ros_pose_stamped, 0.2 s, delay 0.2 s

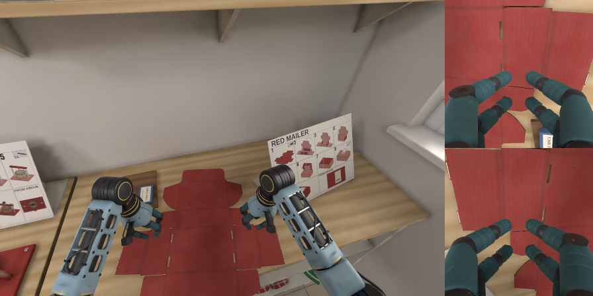R 434 -155 90, 1 17 -99, 5 98 17, 16, tips 19 -16 131, 19 16 131, -19 16 131, -19 -16 131. L 452 176 89, -1 -17 -98, 5 98 -17, 16, tips 19 16 131, 19 -16 131, -19 -16 131, -19 16 131. Base. Head -8 42. Camera 139 -8 705, 73 -10 -68, -14 -99 0
right_pose: {position: {x: 0.4342, y: -0.1547, z: 0.0896}, orientation: {x: 0.026, y: 0.996, z: 0.084, w: 0.003}}
right_gripper: {position: 0.0156}
right_thumb: {thumb_x: 0.0186, thumb_y: -0.0160, thumb_z: 0.1311}
right_index: {index_x: 0.0186, index_y: 0.0158, index_z: 0.1311}
right_middle: {middle_x: -0.0186, middle_y: 0.0158, middle_z: 0.1311}
right_ring: {ring_x: -0.0186, ring_y: -0.0157, ring_z: 0.1311}
left_pose: {position: {x: 0.4518, y: 0.1764, z: 0.0894}, orientation: {x: -0.025, y: -0.996, z: 0.087, w: 0.004}}
left_gripper: {position: 0.0156}
left_thumb: {thumb_x: 0.0186, thumb_y: 0.0156, thumb_z: 0.1311}
left_index: {index_x: 0.0186, index_y: -0.0162, index_z: 0.1312}
left_middle: {middle_x: -0.0186, middle_y: -0.0162, middle_z: 0.1312}
left_ring: {ring_x: -0.0186, ring_y: 0.0162, ring_z: 0.1312}
base: {forward: 0.0000, left: 0.0000, turn_left: 0.000}
head: {pan: -0.139, tilt: 0.737}

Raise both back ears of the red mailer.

right_pose: {position: {x: 0.4325, y: -0.1559, z: 0.0903}, orientation: {x: 0.026, y: 0.996, z: 0.085, w: 0.004}}
right_thumb: {thumb_x: 0.0186, thumb_y: -0.0155, thumb_z: 0.1311}
right_ring: {ring_x: -0.0186, ring_y: -0.0158, ring_z: 0.1311}
left_pose: {position: {x: 0.4499, y: 0.1752, z: 0.0906}, orientation: {x: -0.025, y: -0.996, z: 0.086, w: 0.003}}
left_gripper: {position: 0.0162}
left_index: {index_x: 0.0186, index_y: -0.0156, index_z: 0.1308}
left_middle: {middle_x: -0.0186, middle_y: -0.0156, middle_z: 0.1308}
left_ring: {ring_x: -0.0186, ring_y: 0.0156, ring_z: 0.1308}
base: {forward: 0.0100, left: 0.0127, turn_left: -0.030}
